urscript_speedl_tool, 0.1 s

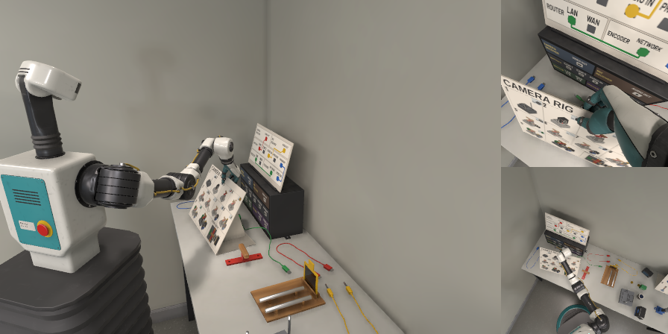R -132 580 1437, -48 85 20, 83 37 42, 0, tips 15 42 124, 22 54 125, 3 53 126, -12 54 121, -28 53 109. Base. Camera 824, -1 33 94, 100 2 0

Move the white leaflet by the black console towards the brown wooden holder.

speedl(in_tool([0.005, -0.012, -0.008, 0.00, 0.00, 0.00]), a=5)
rq_move(255)
set_thumb([0.000, 0.000, 0.000])
set_index([0.000, 0.000, 0.000])
set_middle([0.000, 0.000, 0.000])
set_ring([0.000, 0.000, 0.000])
set_little([0.000, 0.000, 0.000])
set_base([0.000, 0.000, 0.00])
